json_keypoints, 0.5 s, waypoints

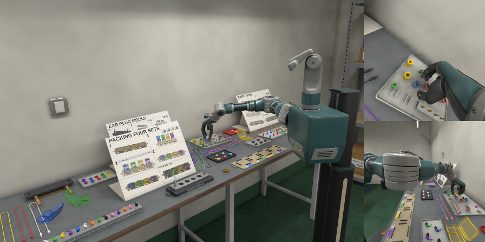R 418 -633 64, 0 1 -100, 57 -82 0, 36, tips 14 22 124, 24 72 125, 6 72 126, -10 40 66, -22 39 59. Base. Camera 640 1098 668, -3 -96 -27, -100 4 -5
{"arm": {"points": [417.9, -633.8, 183.9, 402.0, -610.4, 64.0, 433.7, -656.0, 63.8], "thumb": [14.5, 21.5, 124.4], "index": [23.8, 72.0, 125.4], "middle": [6.2, 72.0, 125.5], "ring": [-9.9, 40.2, 65.8], "little": [-21.5, 39.0, 59.3]}, "base": [0.0, 0.0, 0.000]}

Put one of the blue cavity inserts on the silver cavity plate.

{"arm": {"points": [422.5, -636.3, 151.3, 407.4, -613.2, 31.3, 438.8, -658.7, 31.3], "thumb": [14.6, 21.3, 124.4], "ring": [-10.7, 40.1, 66.0], "little": [-21.3, 39.0, 59.3]}, "base": [0.1, 0.0, 0.000]}
